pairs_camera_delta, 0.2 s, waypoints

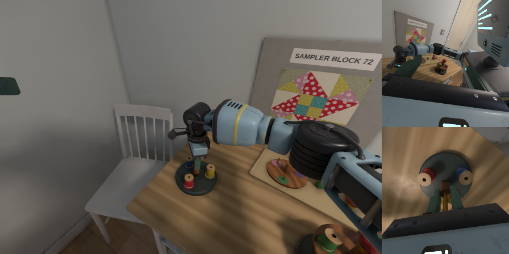R 20 139 620, -1 84 55, -19 -54 82, 24. L -217 -23 145, 98 -3 18, 17 44 -88, 110. Base. Camera 1338, 0 -83 -55

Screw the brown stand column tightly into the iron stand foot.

R: position x=+3 y=+1 z=-1 rotation rx=-0.5 ry=+24.4 rz=+15.7 grip=-11 | L: position x=+1 y=+0 z=+0 | base forward=+0 left=+0 turn_left=+0.0
